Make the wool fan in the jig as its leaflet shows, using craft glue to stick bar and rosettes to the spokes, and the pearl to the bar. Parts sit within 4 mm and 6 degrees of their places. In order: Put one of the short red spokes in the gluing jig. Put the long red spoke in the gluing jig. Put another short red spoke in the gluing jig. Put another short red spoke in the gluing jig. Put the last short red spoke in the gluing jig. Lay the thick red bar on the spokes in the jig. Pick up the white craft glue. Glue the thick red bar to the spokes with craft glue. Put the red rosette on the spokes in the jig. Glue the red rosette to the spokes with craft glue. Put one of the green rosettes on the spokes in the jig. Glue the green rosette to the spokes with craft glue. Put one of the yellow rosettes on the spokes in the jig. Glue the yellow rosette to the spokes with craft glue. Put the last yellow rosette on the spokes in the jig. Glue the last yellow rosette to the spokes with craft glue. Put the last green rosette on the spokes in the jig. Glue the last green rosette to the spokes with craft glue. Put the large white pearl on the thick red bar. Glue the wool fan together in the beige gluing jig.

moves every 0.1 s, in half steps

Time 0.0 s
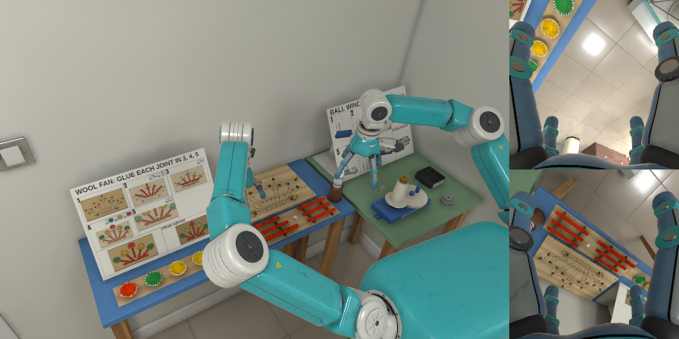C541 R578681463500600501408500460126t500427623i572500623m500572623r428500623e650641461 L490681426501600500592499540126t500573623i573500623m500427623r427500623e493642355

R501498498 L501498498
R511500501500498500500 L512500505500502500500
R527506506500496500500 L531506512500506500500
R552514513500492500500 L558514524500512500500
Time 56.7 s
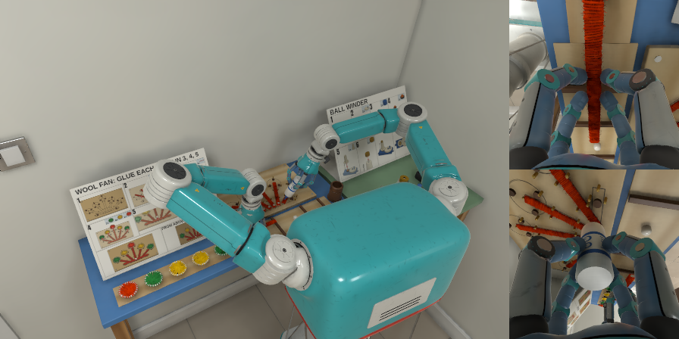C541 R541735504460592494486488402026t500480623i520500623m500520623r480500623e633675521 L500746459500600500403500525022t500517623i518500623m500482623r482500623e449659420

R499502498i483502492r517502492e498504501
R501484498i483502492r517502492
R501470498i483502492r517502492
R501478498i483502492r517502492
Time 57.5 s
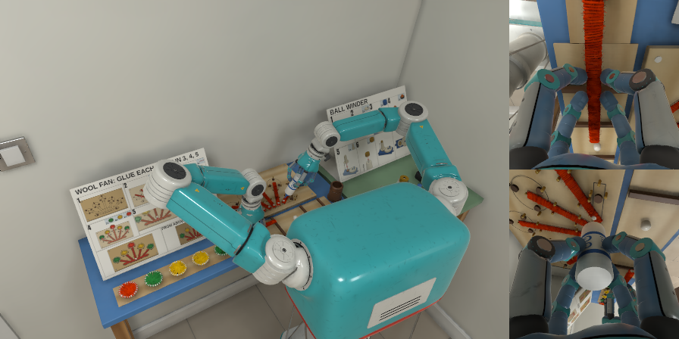C541 R541731504460592494486488402026t500480623i520500623m500520623r480500623e633674521 L500746459500600500403500525022t500517623i518500623m500482623r482500623e449659420

R511486507i483503492r517503492 L511498515
R523476520t500510496i483503492r517503492 L521496535
R539472540i483503492r517503492 L534496558e534498557
R552474555i483503492r517503492 L544496576e547500571
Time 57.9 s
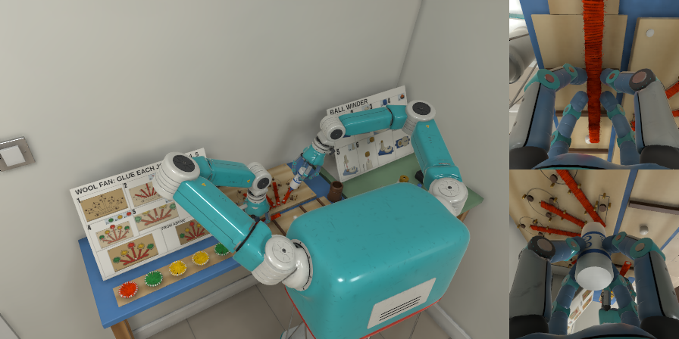C541 R546728509460592494486488402026t500480623i520500623m500520623r480500623e639673521 L504746466500600500403501525022t500517623i518500623m500482623r482500623e454659427

R560482566i483503492r517503492 L551496593502502499500
R556488567501500502500i483503492r517503492 L555496598
R543494554i483503492r517503492 L554500594
R532496536i483503492r517503492 L548502584i498501499r503501499
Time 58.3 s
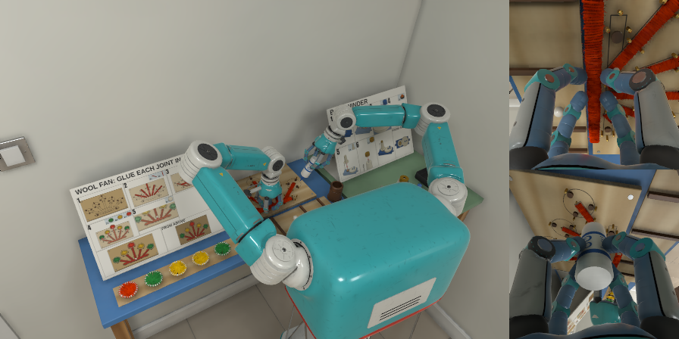C541 R558726523460591494486488402026t500480623i520500623m500520623r480500623e651674520 L517746489501600500403501526022t500517623i518500623m500482623r482500623e466662444

R516496518i483503492r517503492 L538508562
R506496505i483503492r517503492 L527514540
Ri483503492r517503492 L514510519
Ri483503492r517503492 L504502505
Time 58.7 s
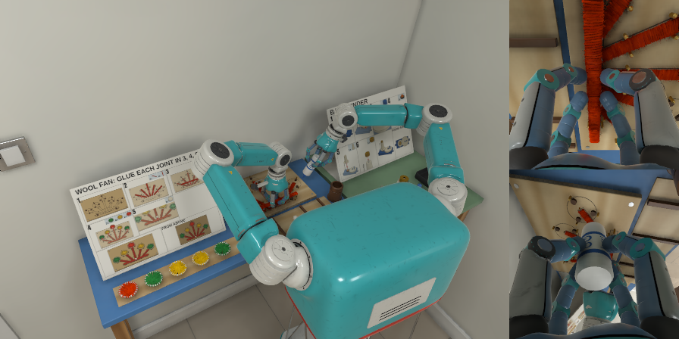C541 R559725525460591495486488402026t500480623i520500623m500520623r480500623e653675520 L522749497501600500403501526022t500517623i518500623m500482623r482500623e473666451

Ri483503492r517503492
Ri483503492r517503492
Ri483503492r517503492
Ri483503492r517503492 L499502498
Ri483503492m500481491r517503492 L498508499501500502500
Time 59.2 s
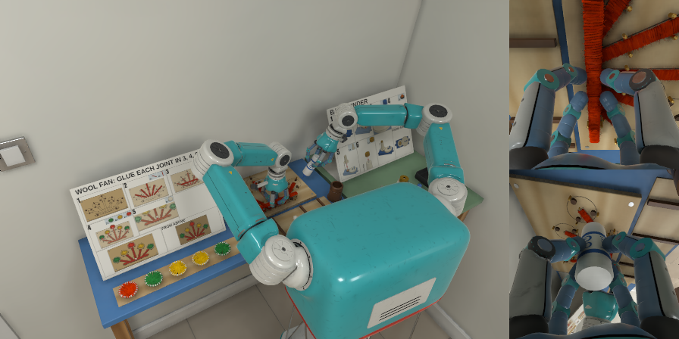C541 R559725525460591495486488402026t500480623i520500623m500520623r480500623e653675520 L521749497501600500403501526022t500517623i518500623m500482623r482500623e473666451

Ri483503492r517503492 L499514498
Ri483503492r517503492 L500514500
Ri483503492m500482491r517503492 L502510499
Ri483503492r517503492 L501506498
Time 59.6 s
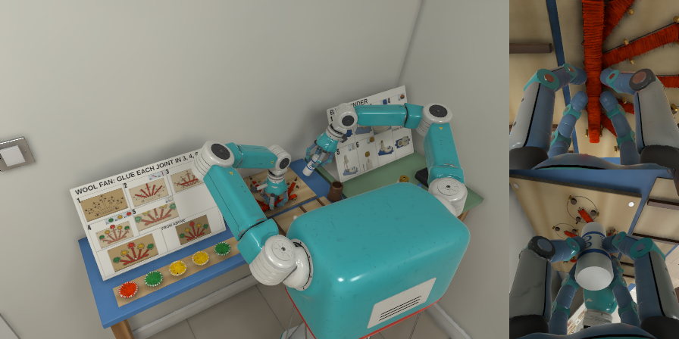C541 R559725525460591495486488402026t500480623i520500623m500520623r480500623e653675520 L521752497500600501403500526022t500517623i518500623m500482623r482500623e474668452

Ri483503492r517503492
Ri483503492r517503492
Ri483503492r517503492 Li498501500r504501499
Ri483503492r517503492
Ri483503492r517503492
Ri483503492r517503492
R496500501i483503492r517503492 Li499501500m500502499r503501499
